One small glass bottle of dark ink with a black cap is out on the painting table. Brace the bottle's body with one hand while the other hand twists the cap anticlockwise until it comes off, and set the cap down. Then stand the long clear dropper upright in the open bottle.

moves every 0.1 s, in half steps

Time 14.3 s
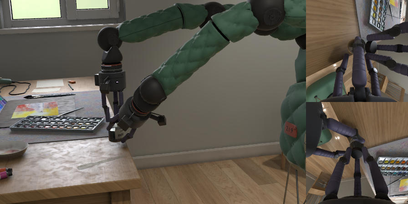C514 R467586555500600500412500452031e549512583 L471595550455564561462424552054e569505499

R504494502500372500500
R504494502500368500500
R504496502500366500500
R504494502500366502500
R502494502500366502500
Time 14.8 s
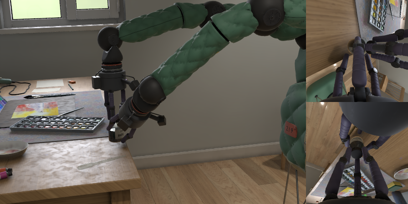C514 R467586554500600500497500400031e549511583 L471595550455565562462424552054e569505499

R502494502500366500500
R502494502500366500500
R502494502500366500500
R502494502500366502500
R502494502500366502500
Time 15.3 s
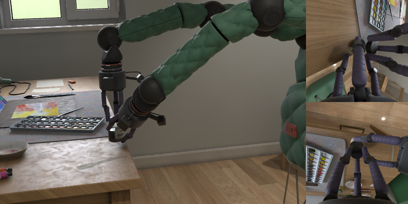C514 R467585554500600499585499448031e549511583 L471595550455565562461424552054e569505499

R502494502500366502500
R502494502500366502500
R504496502502366502500
R504494502502366502500
R502494500502366502500
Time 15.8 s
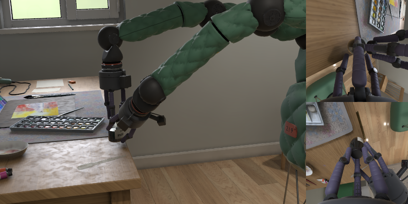C514 R467585555500600500588500548031e549510584 L471595550455564562462423551054e569505499

R502494500500372500500
R502496500500396500500
R504496500500426502500
R504494502500458502500
hold
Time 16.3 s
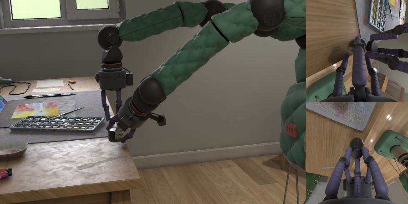C514 R467585555500600500542500591031e549510584 L471595550455564562462423552054e569505499

R502496500
hold
hold
hold
R504494500500500502510
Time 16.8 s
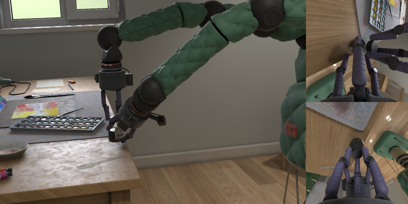C514 R467585555501600500541500591031e549511583 L471595550455564562461424552054e569505499

R504494500500500502509
hold
R502496500
hold
hold
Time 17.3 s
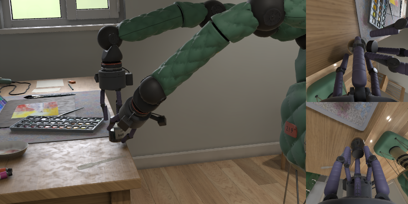C514 R467585554500600500540500591040e549510583 L471595550455565562462424552054e569505499

hold
R506492502
R506488502500504500500
R504482502500522500500
R504482500500546500500
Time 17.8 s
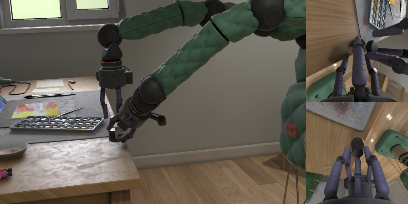C514 R467583555500600500548500588040e549509584 L471595550455565562462424552054e569505499

R504486500500582500500
R506490500500610500500
R506494502500628500500
R506496502500636500500
R504498502500638500500
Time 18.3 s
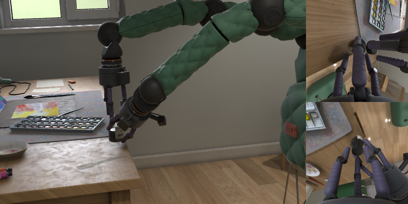C514 R467582555500600500598500517040e550509583 L471595550455565562462424552054e569505499

R504498502500638500500
R504496500500636500500
R504496500500636500500
R504496500500636500500
R506498502500638500500
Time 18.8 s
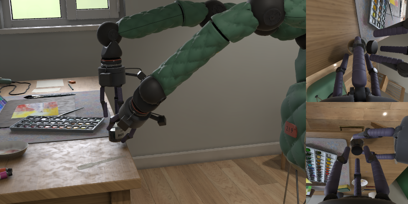C514 R467582554500600500562500422040e550510583 L471595550455565562462424552054e569505499

R506496502500638500500
R504494502500638500500
R504496502500636500500
R506498500500636500500
R506498500500636502500
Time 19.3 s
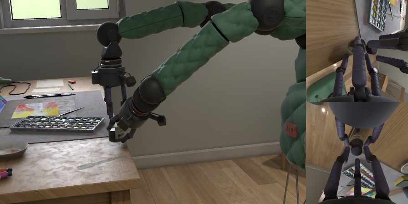C514 R467582555500600500461500408040e550511583 L471595550455565562462424552054e569505499

R504496500500638502500e498506498
R504496502500636500500
R504498502500630500500
R504504502500602500500
R506510500500570500500
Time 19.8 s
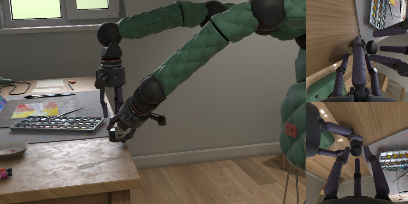C514 R467583555500600500402500479040e550511583 L471595550455565562462424552054e569505499

R506512500500536500500
R506510500
R504504502
hold
hold
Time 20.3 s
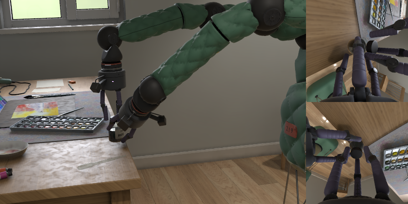C514 R467585555500600500401500489040e549512583 L471595550455565562462424552054e569505499

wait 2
R504496500500500500460
R504496500500498500500
R506496500500496500500
R506496502500490502500
R506496502500484502500
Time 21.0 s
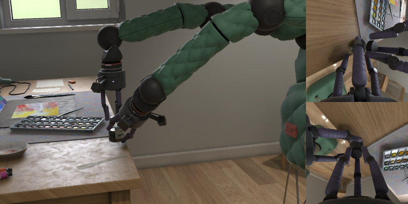C514 R467585555500600500401500485032e550512583 L471595550455564562462423552054e569505499

R504496502500472500500
R504496500500456500500
R504496500500424500500
R504494502500394500500
R504494502500376500500
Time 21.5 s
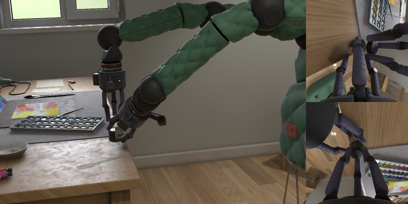C514 R467585554500600500423500436032e549511583 L471595550455565562462424552054e569505499

R504496502500370500500
R504496502500368500500
R504494502500366500500
R504494502500366500500
R504494504500368500500
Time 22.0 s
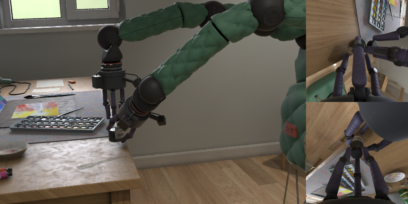C514 R467585554500600500516500401032e549511583 L471595550455565562461424552054e569505499

R504494504500368500500
R502494504500368502500
R502494502500366502500
R502494502502366502500
R502496502502366502500
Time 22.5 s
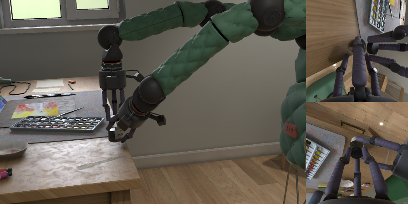C514 R467584554500600499593499464032e549510584 L470595550455564562461423551054e569505499

R502496502502368502500
R502494502502368502500
R502494502502366502500
R502494502502366500500
R502494502502372500500
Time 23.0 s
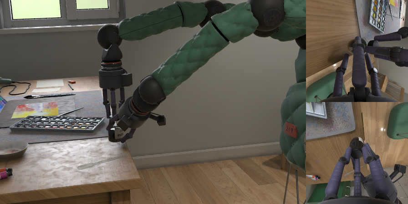C514 R467584555501600500578499562031e549510583 L471595550455565562462424552054e569505499

R502492500500398500500
R504488500498430502500
R504486500498462502500
R504486500
hold
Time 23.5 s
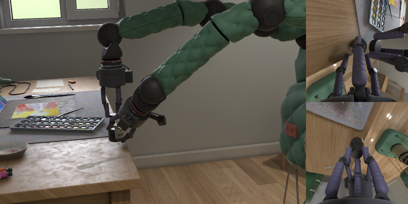C514 R467583555500600500546500589031e549510583 L471595550455564562462424552054e569505499

hold
hold
hold
hold
hold
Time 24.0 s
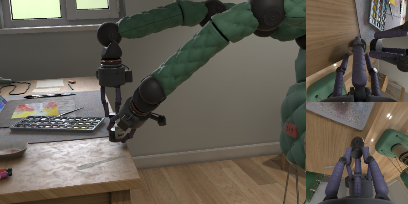C514 R467582555500600500546500589031e549510583 L471595550455565562462424552054e569505499

R506496502 L502496500
R508496501
hold
hold
hold
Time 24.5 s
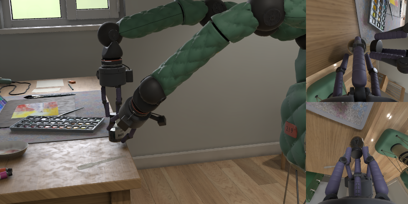C514 R467582555500600500546500589031e550509584 L471595550455565562462424552054e569505499

hold
hold
hold
hold
hold
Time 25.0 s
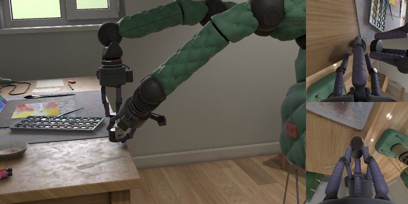C514 R467582555500600500546500589031e550509584 L471595550455565562462424552054e569505499

hold
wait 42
R504492500
R504488500
R502480502 L502494498
R500476502500500502500 L502492496
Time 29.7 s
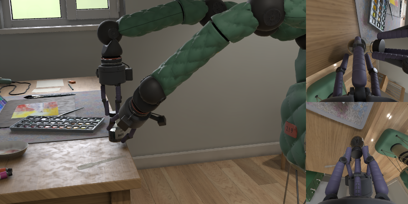C514 R467580555500600500546500589031e550508584 L471595550455565562462424552054e569505499

R496478504500500504500 L499488490
R490486505500500506500 L495486482500498500500
R484494507499500508500 L490488469500494500500
R481502509499500510500 L483492455500492500500
R483514509499500510500 L480496443500488502500
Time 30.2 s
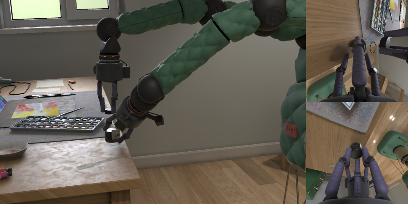C514 R463579556495600499546503589031e550508584 L468594543453565560460424551054e570505497

R486528507499500508500 L477496437500486502500
R494550502 L478498441500488500500
R498566502 L480498449500490500500
R502574502 L487502465500492500500
R504570502 L495504482
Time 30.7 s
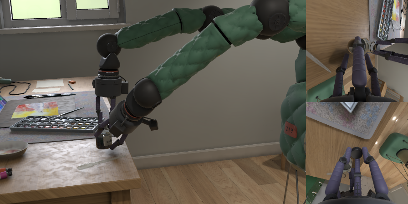C514 R461593557492600499545505589031e548515584 L463595532448565556456424547054e570508492

R506556502
R504540500 L502500498
R504524502500500502500
R504512502
R504502502
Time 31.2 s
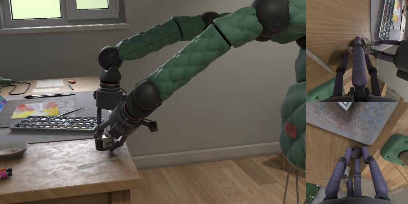C514 R461601556492600499545505589031e548519584 L463595532448565556456424547054e569508492

hold
hold
hold
hold
hold
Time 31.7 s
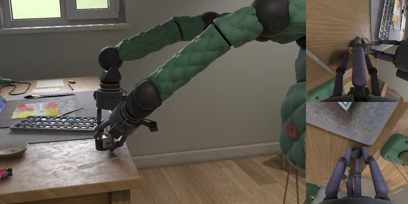C514 R461601556492600499545505589031e548519584 L463595532448565556456424547054e569508492

hold
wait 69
R504496502500500500513 L504496500500500500510
hold
hold
L502496500
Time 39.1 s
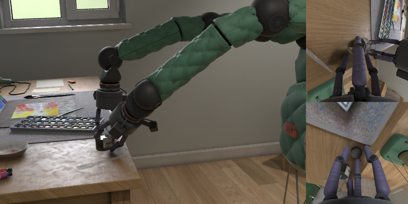C514 R461601557492600499545505589045e548520584 L463595531448565556456424547060e569508492

hold
R504498500
hold
hold
R506498502 L504500500
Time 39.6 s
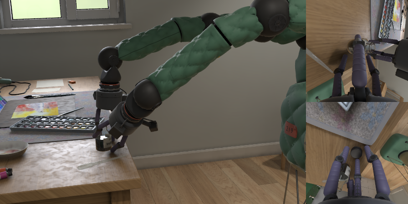C514 R461601556492600499545505589044e548520584 L463595531448565556456424547064e569508492

L506498500
R506490502 L515488489
R506478502 L528470472
R508448501 L539456459498502502500
R512412503 L541452455492506503500
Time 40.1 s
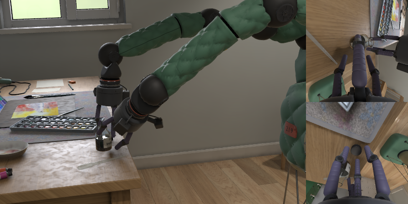C514 R462596557492600499545505589044e548517585 L468591526448565555457424548064e572503489

R519394517 L533464462478516502500
R527398538 L520478471462526503500
R537418566 L507490479448536504500
R545438591 L501500484438542504500
R554452606 L495502484432544505500
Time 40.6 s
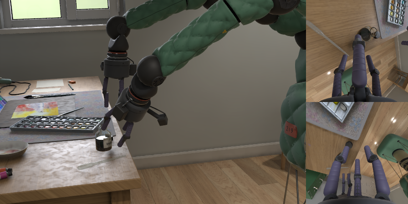C514 R468577569491600499545505589044e553494595 L471588520458580542474445579064e574496489

R556460614 L493502484430546507500
R551466601 L493500484430546505500
R540474577 L493500482430546507500
R525484546 L493500482430546507500
R512490521 L491500483430546507500
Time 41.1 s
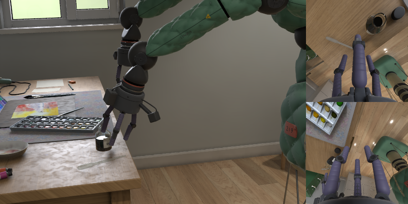C514 R477572587491600498545505589044e561480610 L469589516463592509510494599064e572495498

R505494508 L491500485430546507500
L491498485428544507500
L491496485428546507500
L491496485430546507500
L491496485430546507500
